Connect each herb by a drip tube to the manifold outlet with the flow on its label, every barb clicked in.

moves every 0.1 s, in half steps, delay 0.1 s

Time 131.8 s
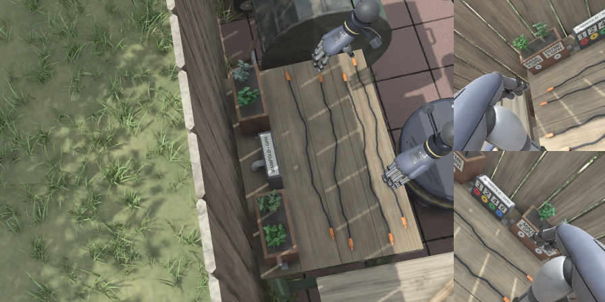C566 R530902496500600500406500466096t515488623i521606624m504606625r487607622l472604602e564890576 L572893396500600500594500534096t515512623i521394624m504394625r487393622l472396602e654886368

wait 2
R501502496498500500500
R502504490494500499500
R506504485491500496500e501502504
R507506479487502493500e501494502
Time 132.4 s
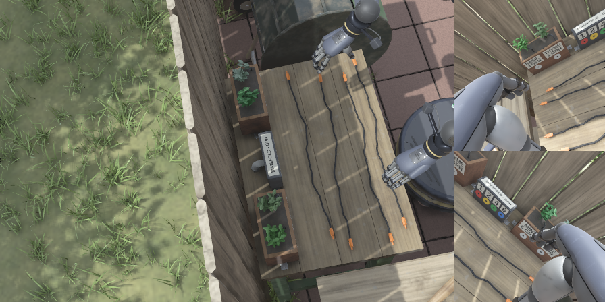C566 R531903494502600496406500466096t515488623i521606624m504606625r487607622l472604602e564890576 L572893396500600500594500534096t515512623i521394624m504394625r487393622l472396602e654886368

R509508473484502492500e501496502
R512510468480502491500e501504504
R514510462476504488500e501502504
R519510457471504482500e501504504
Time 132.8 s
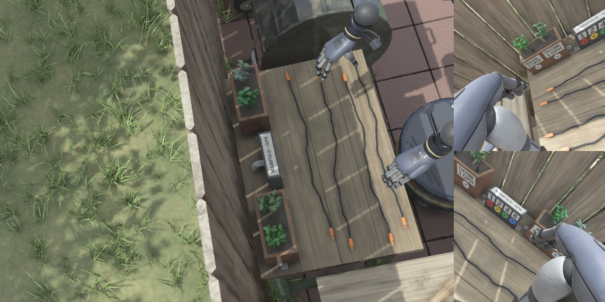C566 R533905486509598481405503468096t515488623i521606624m504606625r487607622l472604602e565890577 L572893396500600500594500534096t515512623i521394624m504394625r487393622l472396602e654886368

R522510454468504480500e501506504
R524508453467506477500e501506504
R527504449464508472500e502500507
R530502448461510467500e502502507
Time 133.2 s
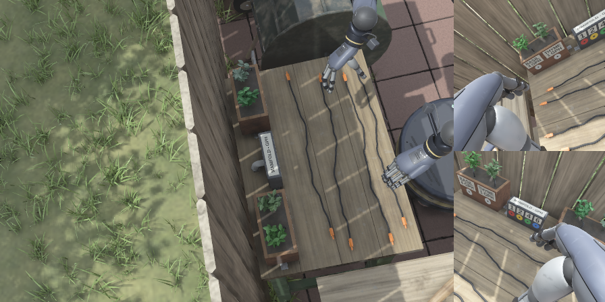C566 R538906476522589460405510470096t515488623i521606624m504606625r487607622l472604602e565891577 L572893396500600500594500534096t515512623i521394624m504394625r487393622l472396602e654886368

R530498448458514463500e502504507
R531494450457516456500e502506507
R531488452455516449500e502504507
R526484455454518445500e502502507
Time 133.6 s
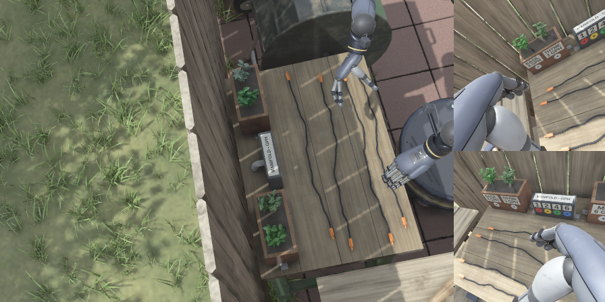C566 R547904462542556429410534473096t515488623i521606624m504606625r487607622l472604602e565892579 L572893396500600500594500534096t515512623i521394624m504394625r487393622l472396602e654886368

R520478460454520439500e502504507
R515474465453522434500e502506507
R505470472452524430500e502510507
R493468480453526424500e502506507
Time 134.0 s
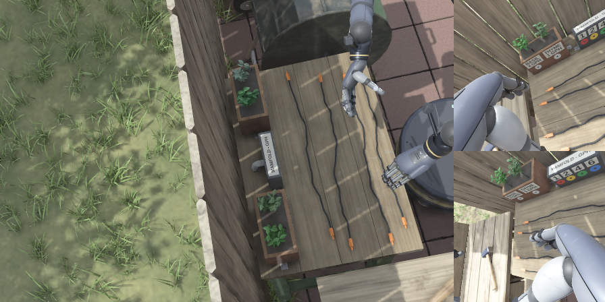C566 R550897454545512411426561470096t515488623i521606624m504606625r487607622l472604602e566892580 L572893396500600500594500534096t515512623i521394624m504394625r487393622l472396602e654886368

R480470489453526418500e504506509
R470470497451526415500e504506509
R459472506449528415500e504504509
R451474514447528414500
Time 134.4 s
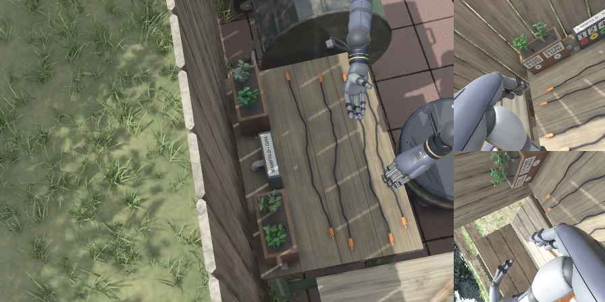C566 R542888452509452413471582451096t515488623i521606624m504606625r487607622l472604602e566894582 L572894396500600500594500534096t515512623i521394624m504394625r487393622l472396602e654886368

R445476521447528416500
R441478528446528418500
R443478531445528422500
R448482528448530429500e495490486
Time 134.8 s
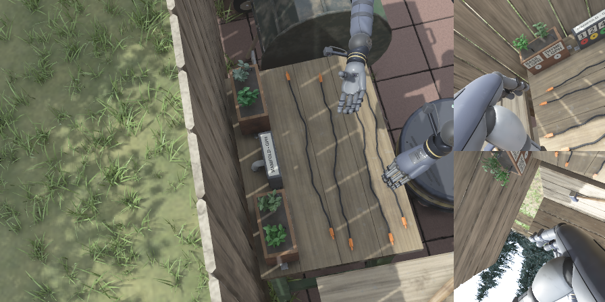C566 R528882459455432442505563422096t515488623i521606624m504606625r487607622l472604602e566893582 L572893396500600500594500534096t515512623i521394624m504394625r487393622l472396602e654886368

R459484525454532439500e493472478
R472488520464532446500e493470478
R484496515477532453500e493472471
R495504511488532460500e493468469
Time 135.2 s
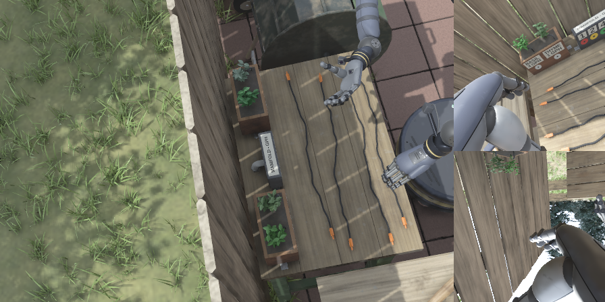C566 R520880464421445472506537407096t515488623i521606624m504606625r487607622l472604602e565889579 L572893396500600500594500534096t515512623i521394624m504394625r487393622l472396602e654886368

R505516512496530460500e496462468
R511524513502530459500e498462468
R515534516506530460500e499464465
R517540523506532458500e501462465
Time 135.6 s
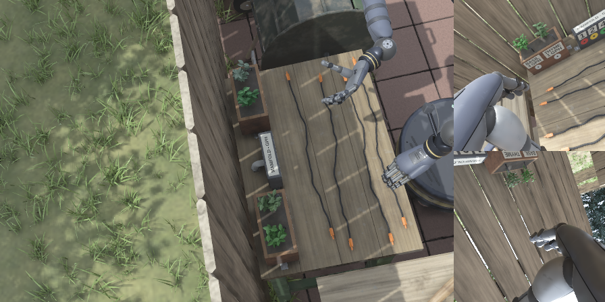C566 R521887468403475497494536407096t515488623i521606624m504606625r487607622l472604602e564879570 L572894396500600500594500534096t515512623i521394624m504394625r487393622l472396602e654886368

R517544531503536455500e503460466
R515544539496544451500e504460468
R513542547484554450500e505462464
R510536550472560456500e506466467
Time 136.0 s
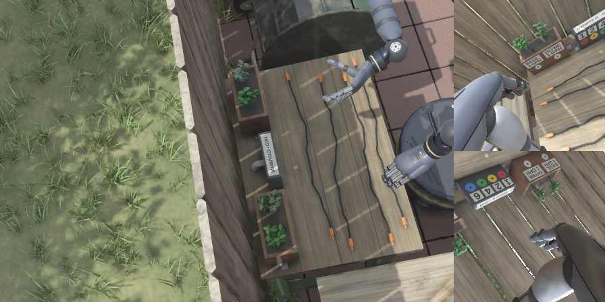C566 R524898478405510529477538410096t515488623i521606624m504606625r487607622l472604602e565871563 L572893396500600500594500534096t515512623i521394624m504394625r487393622l472396602e654886368

R505524545466562464500e507470471
R503516538464560472500e506476475
R504508532464556480500e505480479
R504504526464552487500e505484481
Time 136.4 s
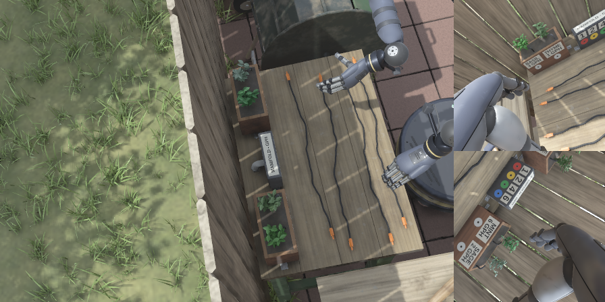C566 R526903488431541560444523420096t515488623i521606624m504606625r487607622l472604602e566865557 L572893396500600500594500534096t515512623i521394624m504394625r487393622l472396602e654886368

R503502521467550494500e506484483
R502500517468548496500e506486483
R503498513472544497500e503488486
R503496513473540499500e503490486
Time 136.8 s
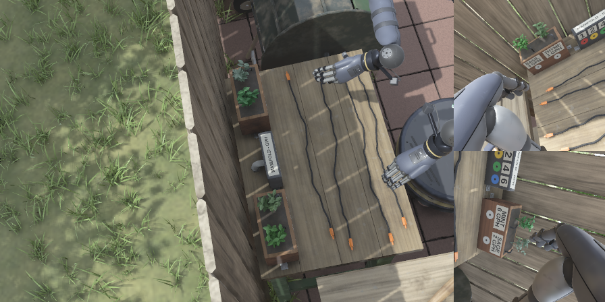C566 R528904493457560568419508441096t515488623i521606624m504606625r487607622l472604602e568862554 L572893396500600500594500534096t515512623i521394624m504394625r487393622l472396602e654886368

R503496511477536502500e505490489
R504496509479532503500e504490491
R504494507481530501500e504490491
R502494507485526502500
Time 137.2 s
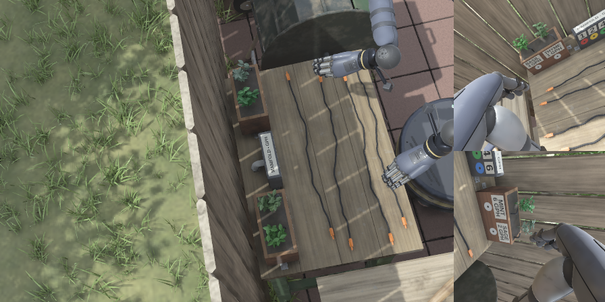C566 R529903494472569566408500461096t515488623i521606624m504606625r487607622l472604602e568861552 L572893396500600500594500534096t515512623i521394624m504394625r487393622l472396602e654886368

R503496505487522503500
R503496505489518501500e504492493
R501496502493514502500
R501496502495512503500
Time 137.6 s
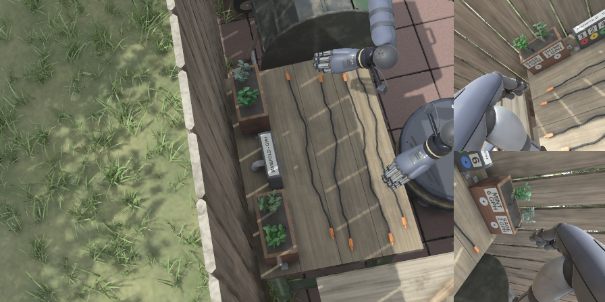C566 R530902495481575563403495478096t515488623i521606624m504606625r487607622l472604602e569859551 L572893396500600500594500534096t515512623i521394624m504394625r487393622l472396602e654886368

R501500502496508501500
hold
hold
hold
hold
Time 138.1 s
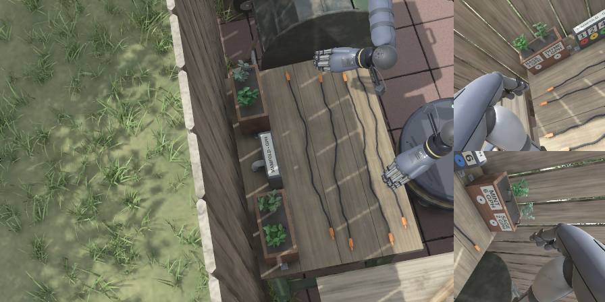C566 R530902496483577562402494481096t515488623i521606624m504606625r487607622l472604602e569859550 L572893396500600500594500534096t515512623i521394624m504394625r487393622l472396602e654886368

B504500497
B516500488
B531499476
B544499467
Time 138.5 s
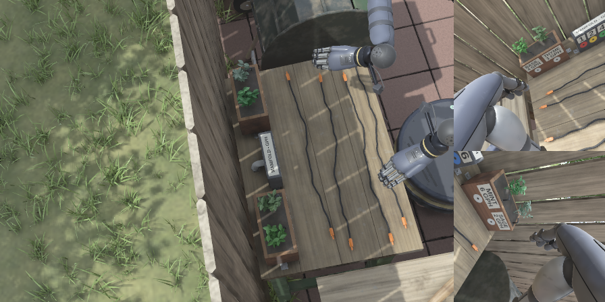C566 R525901499485576563401493485096t515488623i521606624m504606625r487607622l472604602e564859552 L563892397499600500595501531096t515512623i521394624m504394625r487393622l472396602e643886367

L483508503 B551498463
R491504502 L489504502 B550498463
B543499468
B530499479
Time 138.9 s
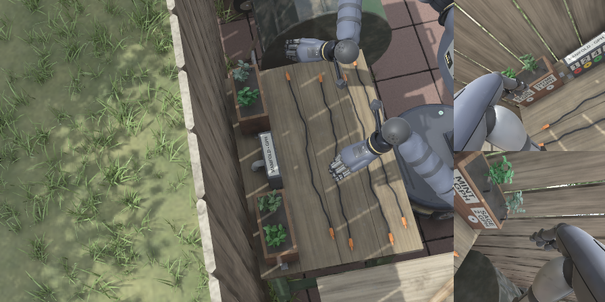C566 R502903510493576564400495495096t515488623i521606624m504606625r487607622l472604602e550859558 L528894405501600500598499520096t515512623i521394624m504394625r487393622l472396602e608886366

L514492499 B514500489
R512494497 L514494497
hold
hold
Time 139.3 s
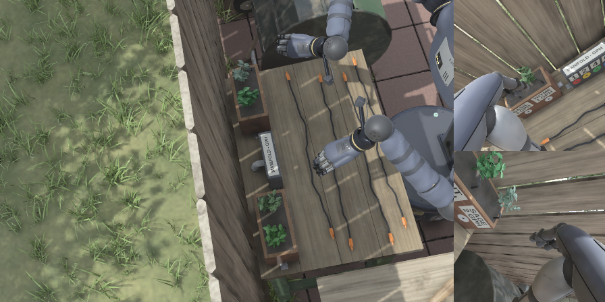C566 R501902512494576564400494497096t515488623i521606624m504606625r487607622l472604602e548859559 L525893406500600500598500519096t515512623i521394624m504394625r487393622l472396602e602886366

hold
hold
hold
hold
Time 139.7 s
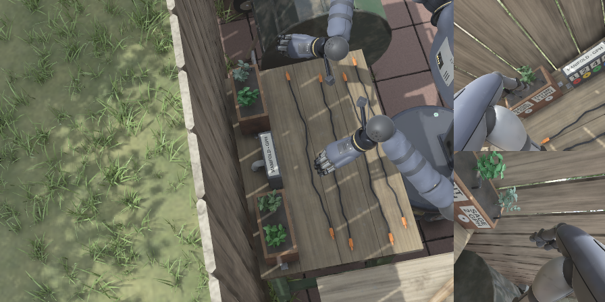C566 R500903512494576564400494497096t515488623i521606624m504606625r487607622l472604602e548859559 L524894406500600500598500519096t515512623i521394624m504394625r487393622l472396602e602886366

hold
hold
hold
Li499500500m500504500
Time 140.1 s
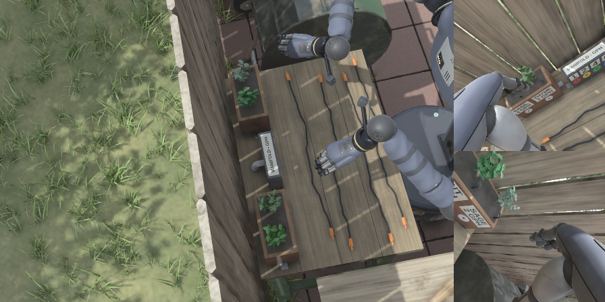C566 R500902512494576564400494497096t515488623i521606624m504606625r487607622l472604602e548859559 L525893406500600500598500519096t515512623i521394624m504394625r487393622l472396602e602886366

Li498500500m500524497r500516501l500505502
Li496500500m501550480r500543492l502529507
Li495500500m502554456r502562465l506558491
Lm502534457r503547448l507558463
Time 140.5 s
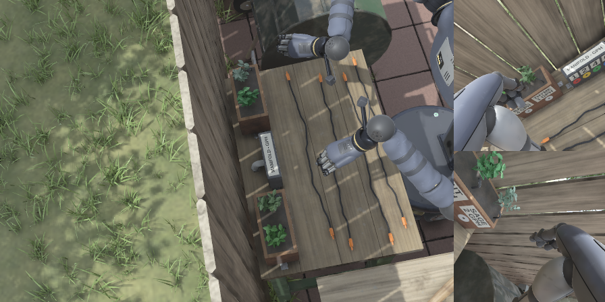C566 R500902512494576564400494497096t515488623i521606624m504606625r487607622l472604602e548859559 L525893406500600500598500519083t515512623i518395624m505434614r487426618l473415608e602886366

Lm501512474l504532455
Ll501507467
Lm500501495l500500490
Lr500500495l501499495
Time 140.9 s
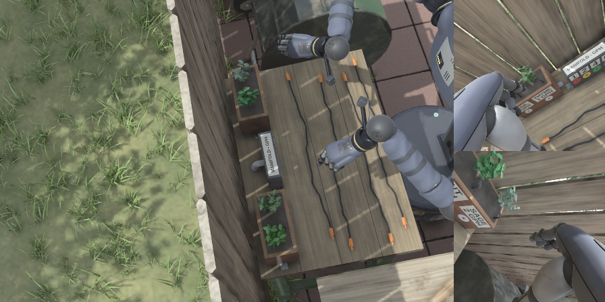C566 R500902512494576564400494497096t515488623i521606624m504606625r487607622l472604602e548859559 L525893406500600500598500519071t515512623i515396624m506456578r490460570l478461562e602886366

Ri499500500m500496500
Ri498500500m500476497r500484501l500495502 Lr500500498l500500498
Ri496500500m501449480r500456492l502471507 Lr500500499l500500499
Ri495500500m502446456r502438465l506442491
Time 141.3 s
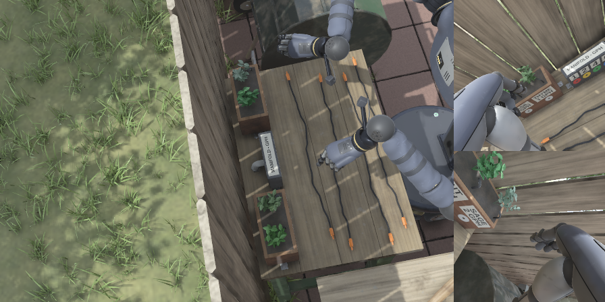C566 R500902512494576564400494497089t515488623i519606624m504578621r487586622l472594606e548859559 L525893406500600500598500519071t515512623i515396624m506456575r490460566l479461560e602886366

Rm502467457r503453448l507442463
Rm501488474r502479458l505468455
Rl501493470 Ll500500501
Rm500499495l500501487
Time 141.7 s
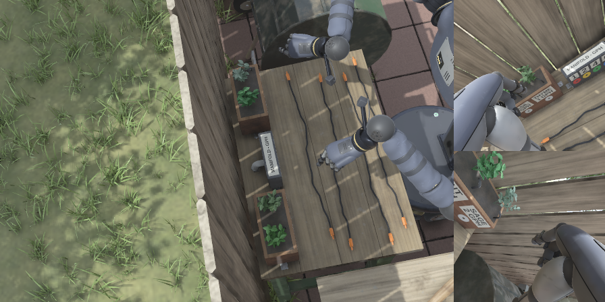C566 R500902512494576564400494497071t515488623i515604624m506544578r490539570l479539565e548859559 L525893406500600500598500519071t515512623i515396624m506456575r490460566l479461559e602886366

Rt500502501i500498501r500501496 L500502500t500498501i500502501
R498514504t500510501i500489501e502498502 L499516492498500500500t500489501i500511501
R495532510500498500500t500512501i500488501l500500499e499504508 L498536480494500499500t500488501i500512501
R491550515t500513501i500488500e493518513 L495560467488500499500t500487501i500512500
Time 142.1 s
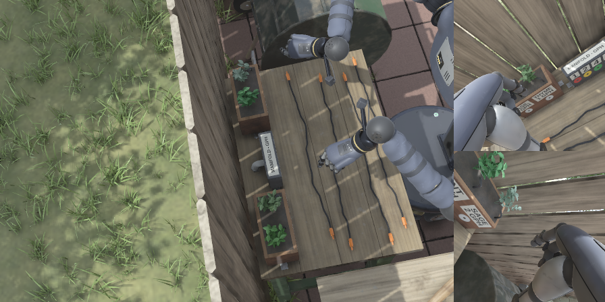C566 R500906513493576564400494497059t515495624i515593626m506544575r490540567l479539560e548859560 L525897404500600498598500519059t515505624i515407626m506456574r490460566l479461560e603888365

R488568519500496500500i500490500e489530517 L493578459486500499500i500510500
R486574521500496500500i500489500e488534519 L492588455484500499500i500511500
R486576521500496500500t500503498i500489500e489534517 L494588455482500498500t500497498i500511500
R488574521500496500500t500508499i500489499 L494588455482498498500t500492499i500511500
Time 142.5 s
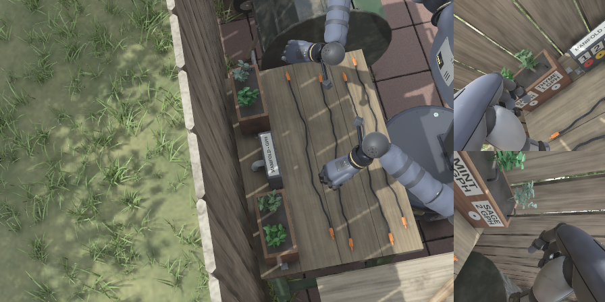C566 R497919516492576564400494495044t515504625i515582626m506544575r490540566l478539560e546865563 L523913395501599488598501519044t515496625i515418626m506456574r490460566l479461560e608893362

R488574521500496500500t500510500i500488500 L494588455480498498500t500490500i500512500
R488576521500496500500t500511500i500488500 L494590457480500498500t500489500i500512500
R488578519498494500500t500511500i500496500 L493590459478500498500t500489500i500506500
R488578519500494500500t500510500i500496500e495532514 L493590459476498498500t500490500i500504500
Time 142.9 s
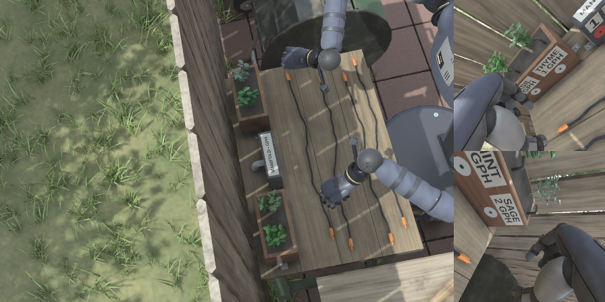C566 R494936521490576564401494491026t515515625i515568626m506544574r490540566l478539560e543873566 L522933385503596473598502519025t515485625i515432626m506457574r490460566l479461560e612899361

R488578519500494500500t500510500e495532510 L493590461474498498500t500490500
R491576517500492500500t500502499i500495499e494538505 L495588465470500497500t500492498i501512497m500500499l500500499
R493574515500492500500t501519495i503478493m500500498r500500498l501501498e495538510 L495586469466500497500t500499500i500501500m500499500
R495562512500494500500t500504500i499500500m500499500r500500499l501500500e496532504 L496570480468500497500t500494499i500505499m500500499
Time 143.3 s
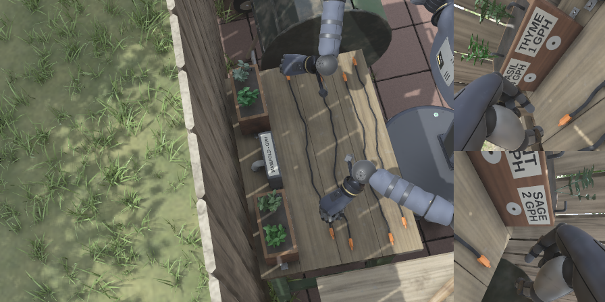C566 R492955525486576563401495485009t516527623i516559624m506544574r490540566l479539560e542883569 L520955375506587450598504519010t515473624i516440624m506456574r490460566l478461559e611907362

R495546508500494500500t501514497i501490497m500500499r500500499l500500499e498522504 L497550490474500498500t502480495i503516494m500500498r500499498l500500498
R498528504t499495502i498512503m500500501r500500501l500500501 L498532496480500498500t499500500i500498500m500501500r500499500l500500501
R500516502498496502500 L500520498486498499500t499505502i498491502m500500501r500500501
R502508500 L502510500492498499500
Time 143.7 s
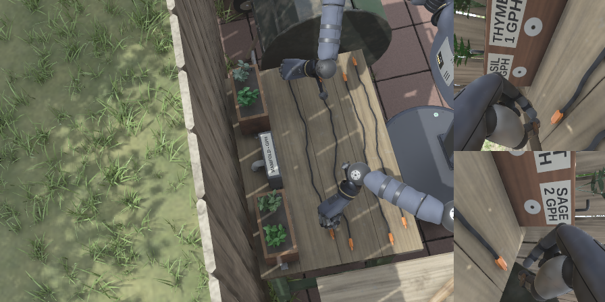C566 R491963526484576562402494482006t515532624i516562625m506544574r490540566l479539560e541887569 L520963373508578437598506519005t515469623i516440624m506457574r490460565l478461560e607911364

L500502500496500500500t500503501
R500500500
Rt500499500
L500500500
R498512498 L502512498500502500500
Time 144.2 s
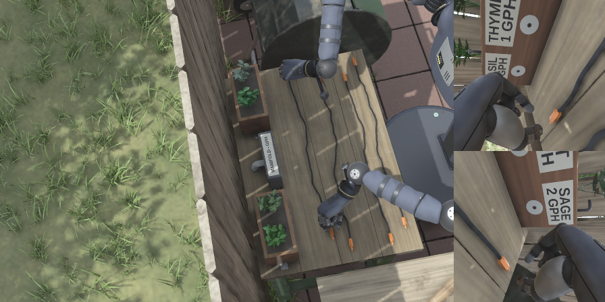C566 R491963526483577562402494481011t515529624i515565625m506544574r490540566l479539560e541887569 L520963373508576436598506519011t515471624i515436626m506456574r490460566l478461560e607912364

R497526494502498500500 L502526496
R497538494 L502538496500502502500
R496544496500498500500 L502544498e500510502
R498536500 L500536500500502500500
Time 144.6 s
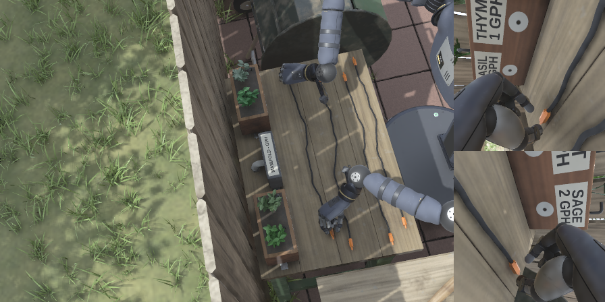C566 R490970525483576563402494480011t515529624i515565625m506544574r490540566l479539560e540891567 L520970372506576436598506518011t515471624i515436626m506456574r490460566l478461560e607914364

R500522500 L500522500
R500510500 L502512500
hold
Rt504499501 Lt503502501
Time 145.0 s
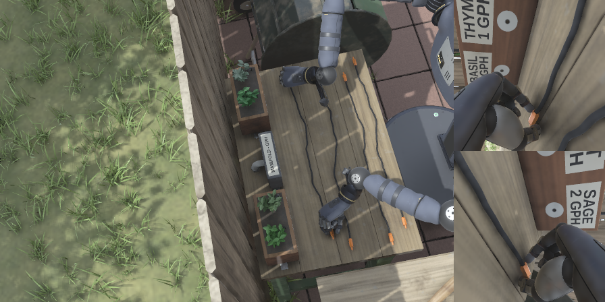C566 R490973525482576562402494480010t512529624i515565625m506544574r490540566l479539560e540894566 L520973372506576436598507517010t512470624i515436626m506456574r490460566l478461560e607915365

Lt504502501
Rt504501501i500498500 Lt504499501i500503500
Rt503504500i500496500 Lt504495500i501505500
Rt503505500i500496500 Lt503495500i501506500
Rt503505500i500495500 Lt503494500i501506500
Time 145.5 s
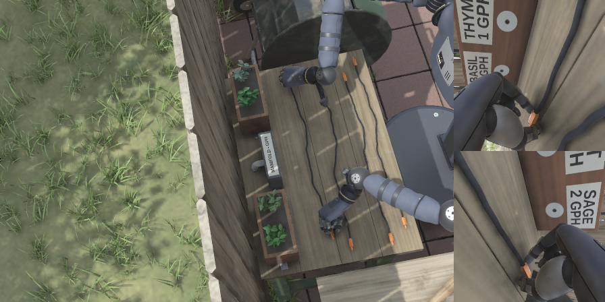C566 R490973525482576562402494480008t512530624i515563625m506544574r490540566l479539560e540894566 L520973372506576436598506517007t512469624i515438626m506456574r490460566l478461560e607915365

Rt503505500i501495500 Li501507500
Rt503505500i501494500 Lt503495500i501507499
Rt503505500i501494500 Lt503494500i501506499
R502508504t503505500i501493499 Lt502495498i501508497l501500499
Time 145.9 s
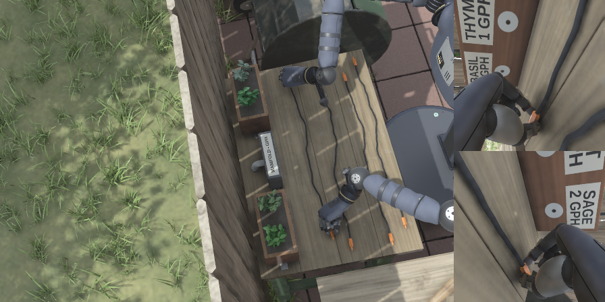C566 R490973525482576562402493480002t513534624i515560626m506544574r490540566l479539560e540894566 L520973372505576435598507517002t513465625i516441627m506456574r490460566l478461560e607915365

Rt502501500 Lt503490496i502513495m500500497r500500497l501500497
Rt503505498i502491497m500500499r500500499l500500499 Lt503485494i503518493
Rt503511496i503485495m500500497r500500497l500500497 Lt503486495m500500497r500500497l501500497
Rt503515495i503482493l501500497 Lm500500497r500500497l501500497
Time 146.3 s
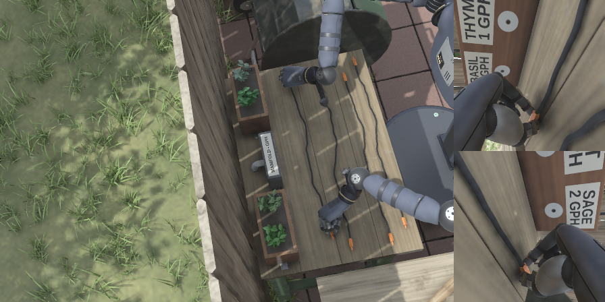C566 R490973525482576562402493480000t513536624i516558626m506544574r490540566l479539559e540894566 L520973372505576435598507517000t513463624i516443626m506456572r490460564l479461557e607915365

Rm500500497r500500497 Lt503487496m500500497r500500497
Rm500500497r500500497l501501498 Lm500500497r500500497l500500498
Rm500500497l501500498 Lm500500497r500500497l500500498
Rm500500497r500500497l500500498
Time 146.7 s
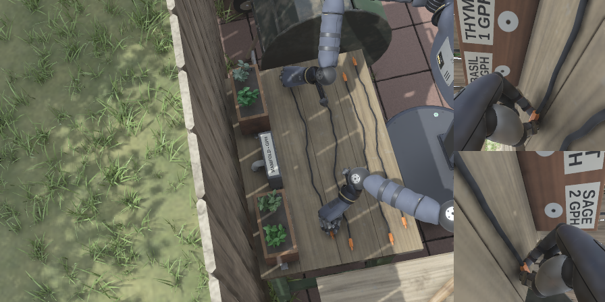C566 R490973525481576562402493480000t513537624i516558626m506544570r490540562l479540556e540894566 L520973372505576435598507517000t513463624i516443626m506456568r491460560l479461554e607915365

Rm500500497r500500497l500500498 Lm500500497r499499498l500499498
R502508502t503515495i504481493m500500497l500500498 L502508498t503485495i503518493m500500497
R502504502499500492500t504523491i505473488m500500497r500501498l500501498 L502504498t504477491i505526488
R502498500495500486500t504527488i505470485m500500497r500501498l500501498e503486510 L502498498t505474489i506530486m500499498r500499499l500499499
R502492494494492481500 L502490498500506498500i506530485
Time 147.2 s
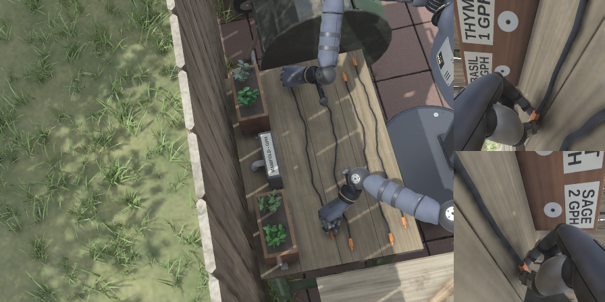C566 R490972525483577562402494480000t514537624i518557626m506544566r490540559l479540553e540894567 L520973372505576435598507517000t513463624i516443626m506456564r490460558l479460552e607915365

R501484490494484481500t505527488i505470485m500501498r500501499l500501499 L500482498500516498500t504475489i505527487r500499499l500499499
R503476484492478479500t506521492i504476489r500501499l500501499 L502476500500522500500t503482493i503519492m500500499r500499499l500499499
R506476476492474475500t506513496i502484494 L502476498500526500500t503488496i502514495
R505478466494472475500t506513496i503485495r499501499 L500478498500528500500r500499499
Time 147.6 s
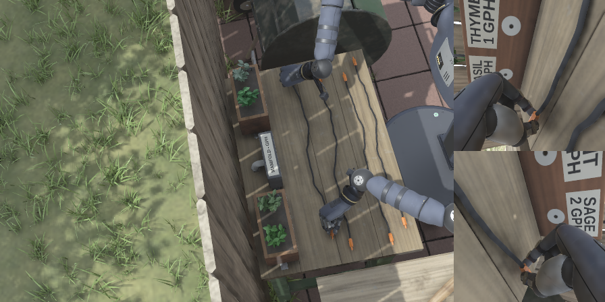C566 R490970523488582557405507470000t511537624i516556626m506545563r490541557l478541551e542890571 L520970372500576435600506507000t512463624i516444626m506455563r490459557l478458551e611913363

R503480460496472478500 L500482496500530500500r499498499
R504480450496470478500r500501499e497484486 L500484496500530498500
R507482444498470478500e494484473 L499482494500530498500
R509482437500468480500e493490467 L497482494500532500500
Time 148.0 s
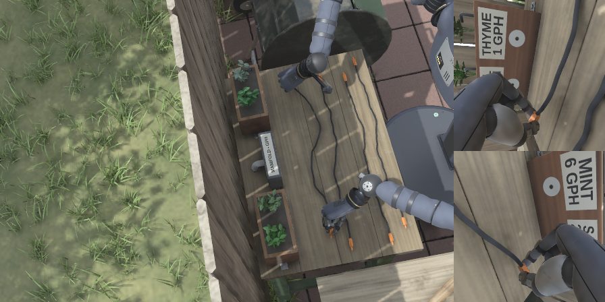C566 R492965512492586551419524447000t514536624i517556626m506545563r490542556l478542551e541885569 L519965371484576437598505481000t513464624i516444626m506455563r490457556l478458551e620908359

R510484429502466482500e491496459 L499486494500534500500
R511486421501466486500e490498449 L497486494500534498500
R511488413501466488500t503515495i501484494 L495488492498536498500
R512488411501464492500t504518493i502482492 L495488490498536498500
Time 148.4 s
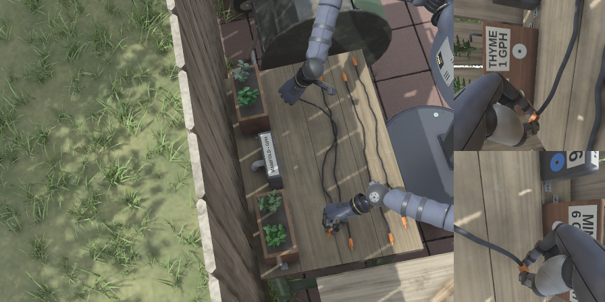C566 R493962498490586550436533431000t514536624i517556626m506545563r490543556l478542551e540884561 L518962370471576442592504460000t513464624i516444626m506455563r489457556l478458551e625905357

R512490409500464498500t505521492i503479491 L495490490500536498500t504484495i503517494
R514492411500466502500t505524490i504477489 L493492491500538498500
R511494415498466506500t506527488i504474487e499502442 L491492491500536500500t504486495i503515494
R509494420495466510500t506529487i505472486 L491494491500534500500t504483494i503517493
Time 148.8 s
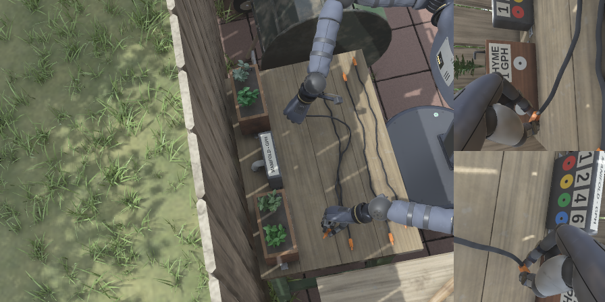C566 R496960478480586547458535417000t513536624i516556626m506545563r490543556l478542551e539886548 L516960368457576451577502436000t513464624i516444626m506455563r489457556l478458551e629901356

R508496428493468513500i505472486 L491496491498532498500t503486495i502514494
R507498436491470513500 L491496493498532498500t504482494i502517493
R505498442489470515500t506525490i504475488 L490498495498534498500t503486496i501513495
R503500446485470517500t506522492i503478491 L488498495500534500500
